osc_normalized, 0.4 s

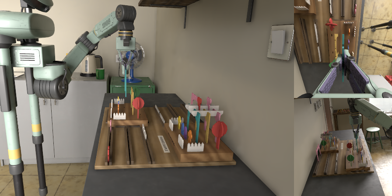R 549 15 232, 1 0 -100, -100 1 -1, 3. Base. Camera 501 -1075 386, 13 96 -25, 99 -13 3

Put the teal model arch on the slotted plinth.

[-0.007, 0.003, -0.367, 0.000, 0.000, 0.000, 1.00, 0.000, 0.000, 0.000]
